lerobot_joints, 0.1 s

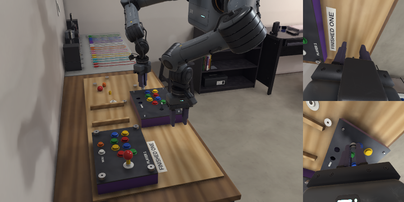R joints 74 37 -110 119 -69 -25 39, 314 -156 117, 0 0 -100, -76 -65 0, 17. L joints 84 66 -123 132 -61 -26 60, 268 298 143, 0 0 -100, -100 0 0, 40. Torso joints 709. Base. Camera 597 1168 720, -22 -86 -46, -97 25 0
{"right_j1.pos": 73.8, "right_j2.pos": 36.6, "right_j3.pos": -110.2, "right_j4.pos": 118.6, "right_j5.pos": -69.3, "right_j6.pos": -25.5, "right_j7.pos": 39.1, "right_grip.pos": 18, "left_j1.pos": 84.0, "left_j2.pos": 65.9, "left_j3.pos": -122.7, "left_j4.pos": 131.6, "left_j5.pos": -61.3, "left_j6.pos": -26.4, "left_j7.pos": 59.8, "left_grip.pos": 43, "t1.pos": 709.3, "forward.pos": 0.0, "left.pos": 0.0, "turn_left.pos": 0.0}

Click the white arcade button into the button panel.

{"right_j1.pos": 73.9, "right_j2.pos": 26.4, "right_j3.pos": -108.0, "right_j4.pos": 111.9, "right_j5.pos": -71.7, "right_j6.pos": -22.6, "right_j7.pos": 43.5, "right_grip.pos": 11, "left_j1.pos": 84.0, "left_j2.pos": 66.0, "left_j3.pos": -122.7, "left_j4.pos": 131.6, "left_j5.pos": -61.3, "left_j6.pos": -26.4, "left_j7.pos": 59.7, "left_grip.pos": 43, "t1.pos": 708.8, "forward.pos": -0.1, "left.pos": 0.1, "turn_left.pos": 0.0}
